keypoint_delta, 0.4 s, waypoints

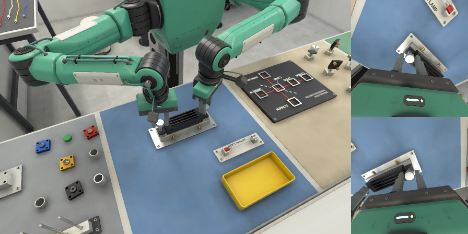R -57 520 386, 0 100 0, -99 0 -17, 32. L 95 519 454, 1 100 1, -56 1 -83, 32. Base. Camera 606, -1 79 62, 100 1 0

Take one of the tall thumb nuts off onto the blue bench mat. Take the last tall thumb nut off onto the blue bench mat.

R500500500486501456513500545 L500500501478501538524501458 B500500500
